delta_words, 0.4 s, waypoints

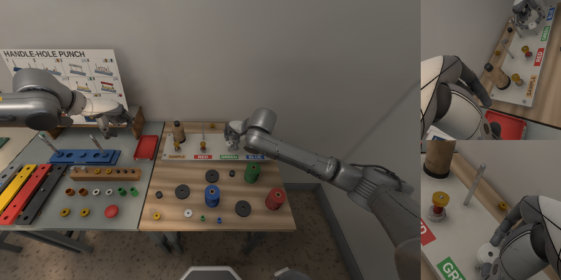R 84 583 499, -11 99 -5, -42 0 91, 14, tips 16 30 122, 18 72 123, 7 49 68, -12 46 60. L -299 426 414, 0 100 0, -71 0 -71, 12, tips 16 -31 122, 18 -71 123, 7 -47 80, -11 -43 71. Base. Head 0 48. Camera 649, 0 75 67, 100 0 0

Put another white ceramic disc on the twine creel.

R down 30 close 14t500506498i501495498m500500500r500500500 L open 1t500500500i500500500m499500500r500500499 B500500500
